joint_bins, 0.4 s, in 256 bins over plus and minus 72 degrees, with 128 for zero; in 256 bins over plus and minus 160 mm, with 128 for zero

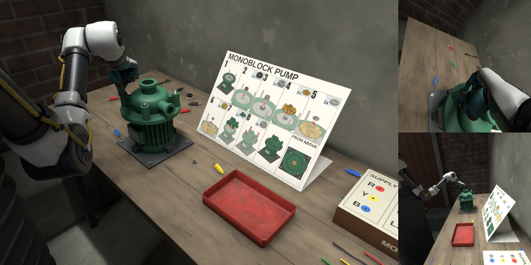R joints 17 8 101 3 -82 -1, 517 -290 192, -1 -9 -100, 100 0 -1, 2, tips 18 34 107, 18 57 107, 7 43 69, -10 40 61, -21 39 55. Torso joints 443. Base. Camera -301 -445 592, 82 -7 -57, -10 -100 -1

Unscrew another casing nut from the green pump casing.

144 146 109 192 108 53 0 128 128 128 128 128 128 128 128 126 128 129 125 127 129 126 128 128 128 128
